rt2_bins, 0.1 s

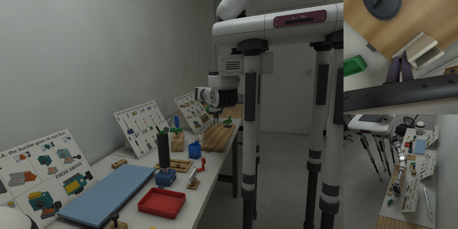R 433 -663 44, 0 0 -100, 46 89 0, 7. Base. Camera 49 978 517, 41 -88 -23, -91 -41 -7

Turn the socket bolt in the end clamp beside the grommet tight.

0 128 128 128 128 128 88 255 128 128 128
